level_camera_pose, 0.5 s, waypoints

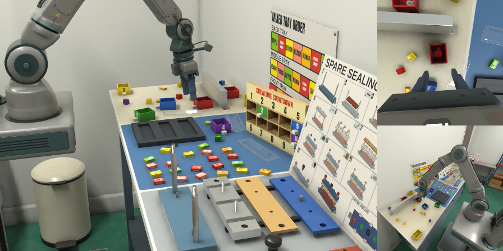R -10 503 1620, 12 99 4, 36 0 -93, 57. Base. Camera 558, -1 36 93, 100 3 0
R497626655512599504536500407057 B500500500

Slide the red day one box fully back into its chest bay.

R499636656512599504536500407025
